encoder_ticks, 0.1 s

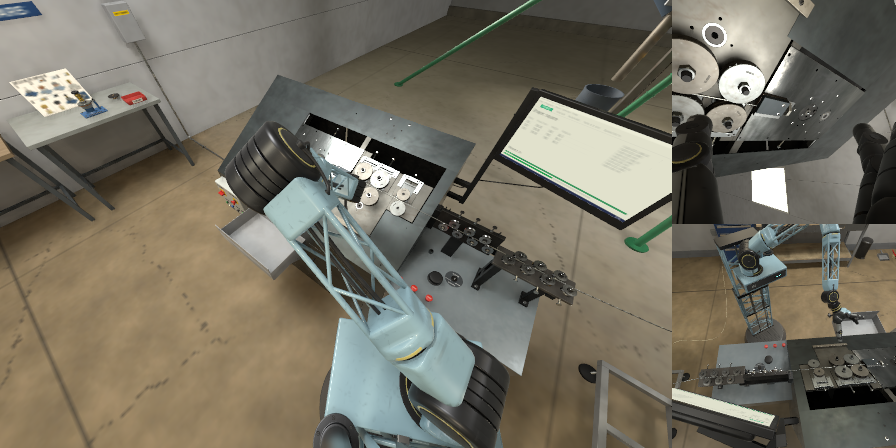R joints -63 55 -48 114 -33 -32 -15, 797 319 1196, 72 24 -66, -20 97 13, 152, tips 0 -93 176, 30 122 159, 0 91 178, -30 124 157. Torso joints 795. Base. Camera 14 216 1939, 60 10 -80, 16 -99 0
1337,2671,1497,3342,1677,1687,1875,152,0,-93,176,30,122,159,0,91,178,-30,124,157,795,0,0,2048

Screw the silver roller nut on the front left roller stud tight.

done
